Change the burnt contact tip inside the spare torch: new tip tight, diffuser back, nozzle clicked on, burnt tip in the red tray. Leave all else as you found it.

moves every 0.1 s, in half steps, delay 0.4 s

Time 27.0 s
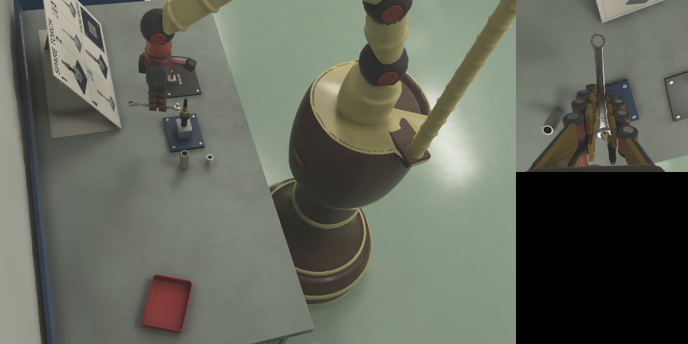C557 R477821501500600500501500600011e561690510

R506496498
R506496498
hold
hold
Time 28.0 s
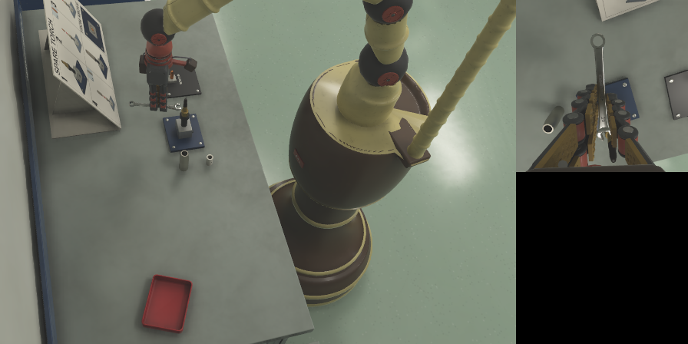C557 R477821501500600500501500600011e561690510

hold
R506496501
R504496502
R505496504
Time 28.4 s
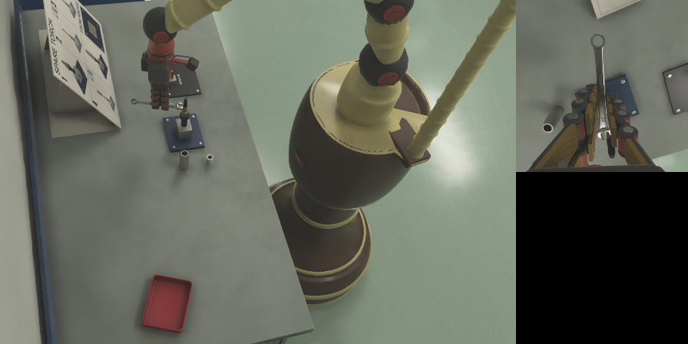C557 R479821502500600500506500600011e563689510

hold
R506496501
R504496502
R502496503
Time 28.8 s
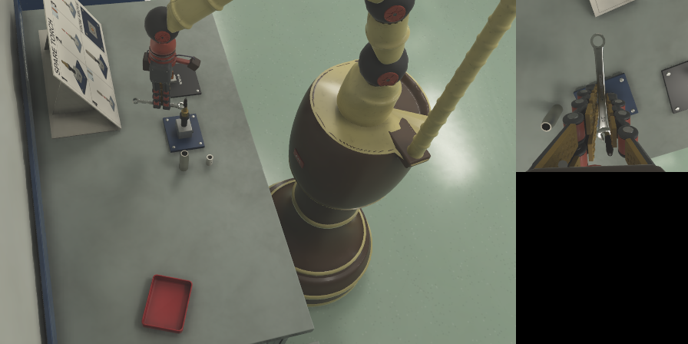C557 R479821503500600500506500600011e563689511

R504496502
R507496503
R510496501500496500500
R511498498500492500500
R508498497500490500500
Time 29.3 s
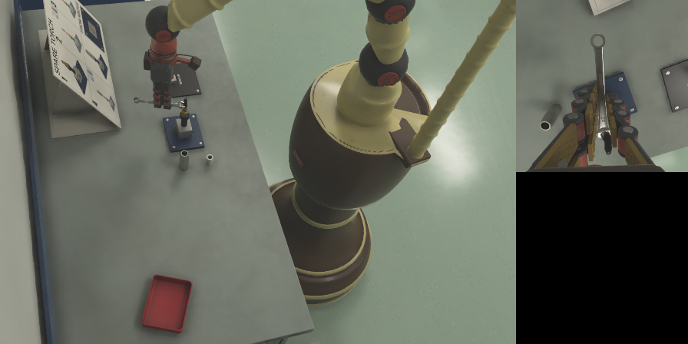C557 R479821503500600500506500600011e563689511

R506498498500492500500
R506496498500494500500
R507496500
hold
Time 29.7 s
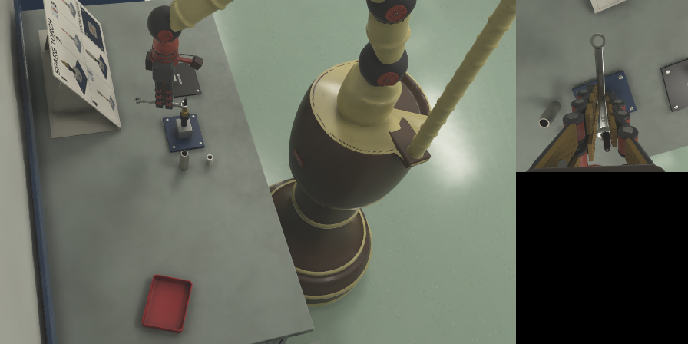C557 R481821503500600500502500600011e564688511

hold
R503496498500492500500
R504496495500486500500
R504496492500480500500
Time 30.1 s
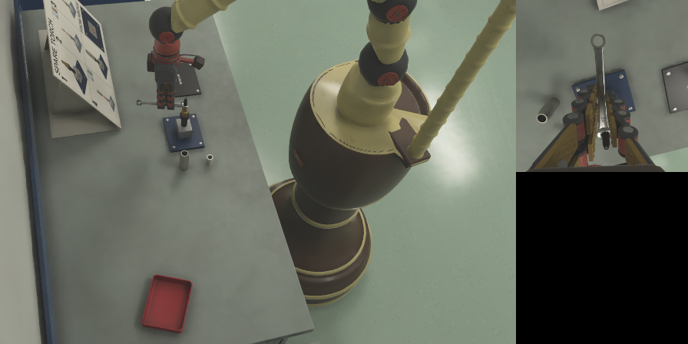C557 R482821502500600500499500600011e565688511

R505496489500476500500
R508496487500470500500
R509496484500466500500
R510496483499462498500
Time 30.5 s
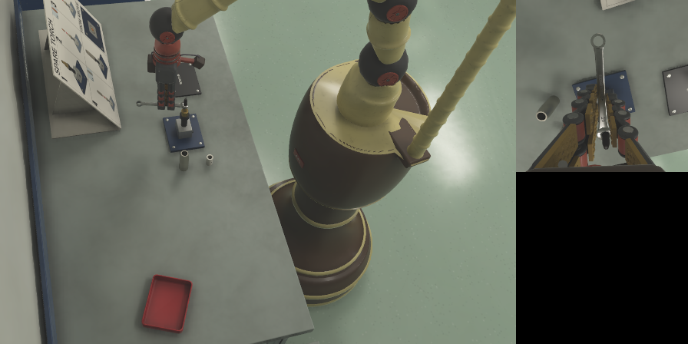C557 R482821502500600500493500600011e565688510

R512496482499456498500
R515496480497452499500
R518496481498448501500
R521496481499442498500
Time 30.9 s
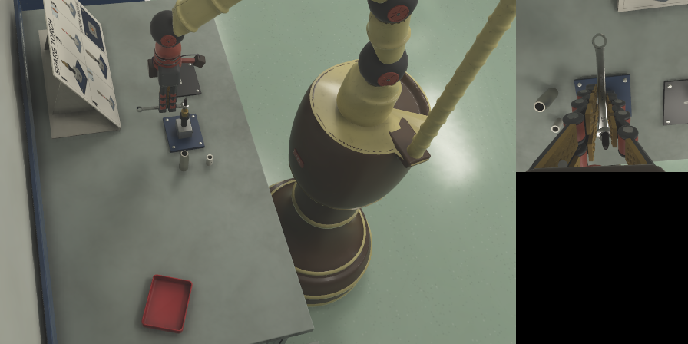C557 R482821499500600500472500596011e566688509

R524498482501438497500
R528498484501436497500
R530496487499436498500
R530496492499438498500
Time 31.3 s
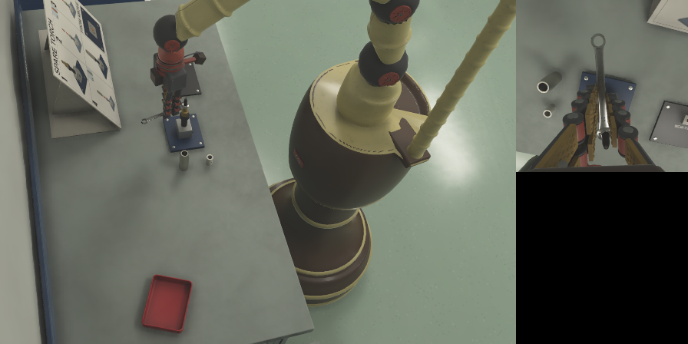C557 R485821495499600500440500580011e568687507

R532498493499438498500
R534498497501436497500
R533498499501436497500
R534498504499438498500
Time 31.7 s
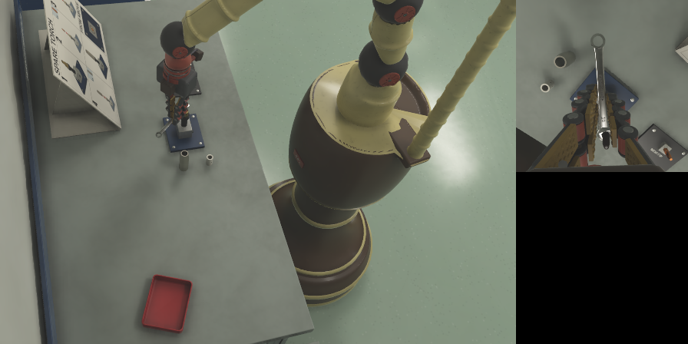C557 R490821491499600500410499543011e571685506

R532496508499438498500
R532498512501436497500
R529498514501440497500
R523498513502452499500
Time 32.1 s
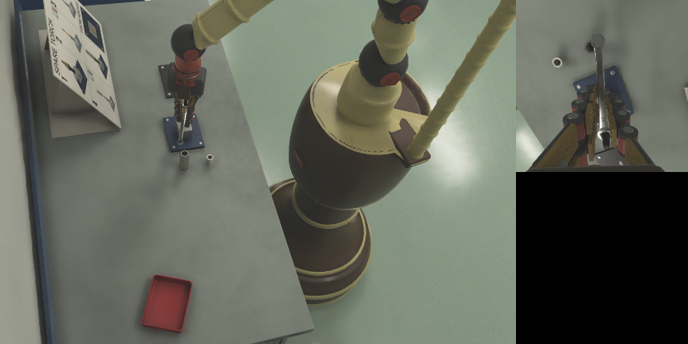C557 R496821490499600500400499496011e576683507

R517498510502468499500
R510498508501484497500
Re485494496
hold
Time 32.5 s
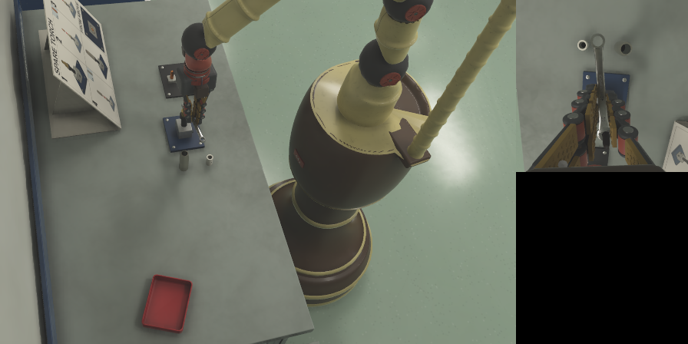C557 R501821492499600499412499452011e579682508

R504498502
hold
R503498501500506500500
R505498497500510500500
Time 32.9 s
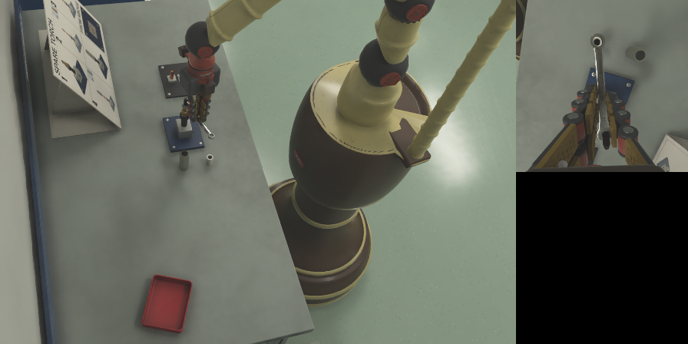C557 R502821493500600499418500442011e579681508

R517498489
R528498481
R537504483500506500500
R540514488500510500500
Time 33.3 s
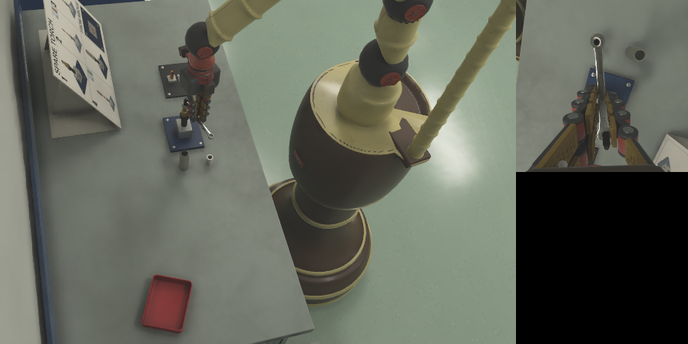C557 R503821493500600499417500444011e579681508

R547532498500514500500
R555546506500520500500
R560554510499522498500
R557554510499522498500
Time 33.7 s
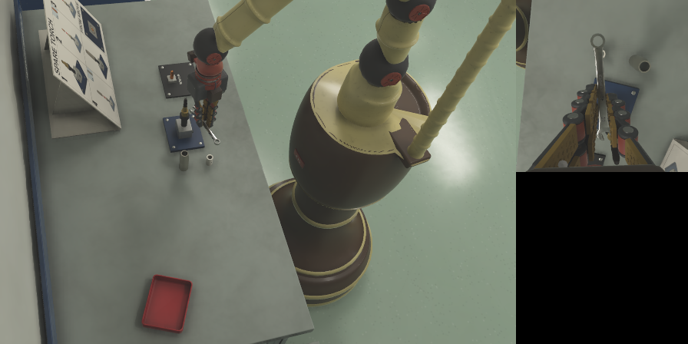C557 R510822489500600500414500448011e583680507

R541552506500516500500
R524548503500508500500
R511542502
R504532502
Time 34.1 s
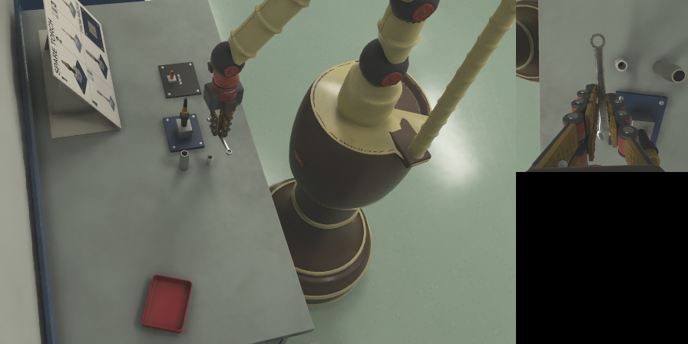C557 R521834491501600500408500462011e583682506

R503528501
R503526501
R501528502
R501526502
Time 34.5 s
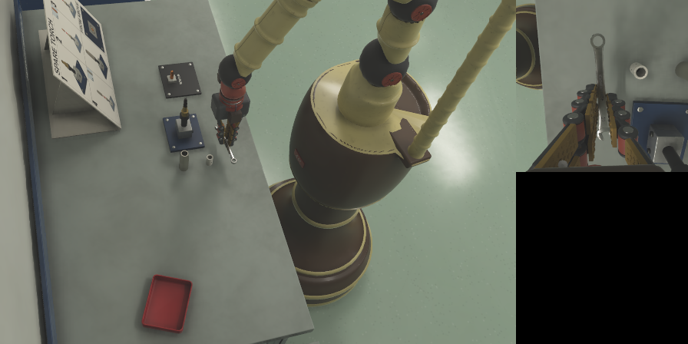C557 R524844491501600500406501465011e577686505

R501526502
R503524501501502502519
R503514501
hold
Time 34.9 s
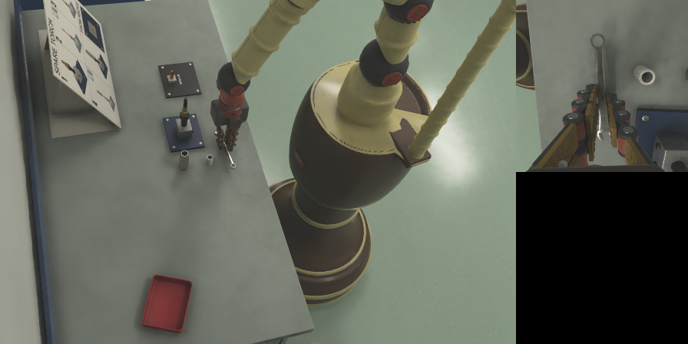C557 R524850491501600500406501465011e572689504

hold
hold
hold
hold
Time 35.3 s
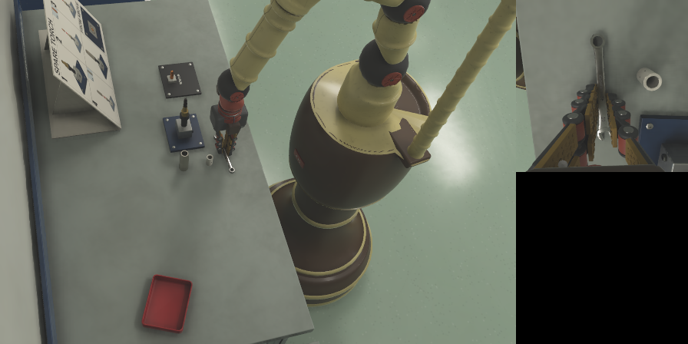C557 R524854491500600500406500466015e570691503

hold
R501472502
R499442503500502500490
R496426505498520501492
R494428506500540500500
